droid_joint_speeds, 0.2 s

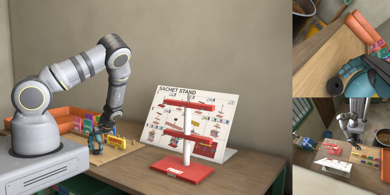R joints 34 58 43 114 5 17 -95, 410 143 28, 0 0 -100, 14 99 0, 51, tips 13 7 104, 17 71 105, 3 72 105. Torso joints 590. Base. Camera -361 -738 481, 77 61 -19, 62 -78 1

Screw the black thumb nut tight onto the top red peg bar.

[-0.01, 0.02, -0.01, -0.02, 0.00, 0.00, 0.00, 0.36, 0.000, 0.000, 0.000, 0.000, 0.000, 0.000, 0.000, 0.000, 0.000, 0.000, 0.000, 0.000, 0.00]
